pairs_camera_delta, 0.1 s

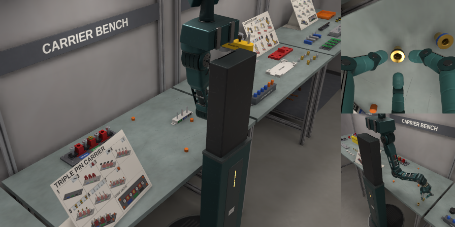R 332 -20 2182, 1 86 52, 0 52 -86, 38, tips 0 -27 152, 23 14 153, -24 14 152. Base. Camera 1174, -1 -85 -52

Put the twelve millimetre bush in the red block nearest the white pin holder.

position x=+0 y=+0 z=+0 rotation rx=+0.0 ry=+0.3 rz=+0.3 thumb thumb_x=+0 thumb_y=+1 thumb_z=+0 index index_x=+0 index_y=+0 index_z=+0 middle middle_x=+0 middle_y=+0 middle_z=+0 | base forward=+0 left=+0 turn_left=+0.0
